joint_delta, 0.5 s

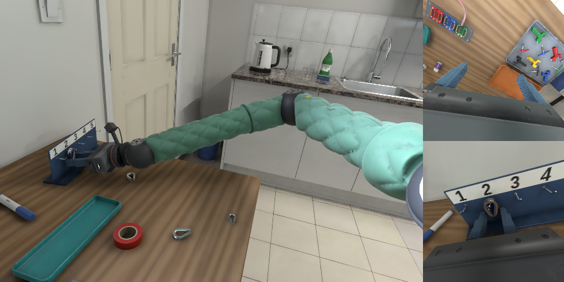R joints 26 86 -43 105 -9 -26 -82, 797 -701 44, 96 -15 -24, -15 -99 0, 31. L joints 100 24 -85 99 100 -97 76, 734 -45 228, 0 0 -100, 0 100 0, 110. Torso joints 531. Camera 474 6 467, -10 -90 -42, -99 6 10

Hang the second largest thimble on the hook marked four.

R503500499499509501492492
